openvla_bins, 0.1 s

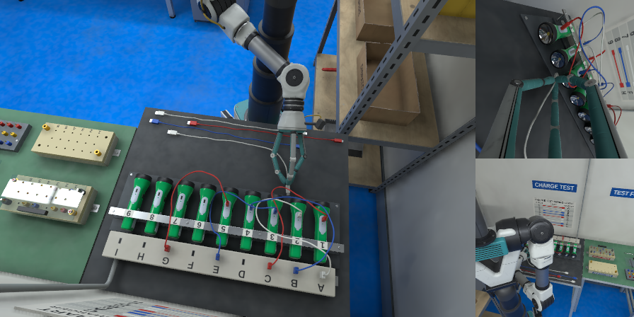R 148 66 803, -5 99 13, -88 2 -48, 1, tips 0 -6 199, 7 3 199, -6 4 200. Base. Camera 1594, 0 -42 -91

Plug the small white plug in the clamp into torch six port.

121 118 121 134 118 121 0 128 128 128 128 128 128 128 128 128 128 128 128
